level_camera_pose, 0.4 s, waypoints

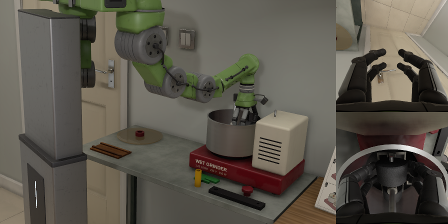R 329 594 1729, 3 100 -3, -57 -1 -82, 64, tips 18 -41 146, 18 40 146, -18 40 146, -18 -41 146. L -446 400 2106, -12 91 41, -90 -27 35, 26, tips 19 21 147, 18 -21 147, -18 -21 147, -18 21 147. Base. Camera 784, 1 30 95, 100 -3 0
R582649682503600497443499418064t500500500i500500500m500500500r500500500 L388600776488591541410473535026t500500500i500500500m500500500r500500500 B500500500

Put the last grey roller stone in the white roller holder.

R582656682504600497443500418049t500538488i500447477m500446477r500554477 L388600776489591541410473535026
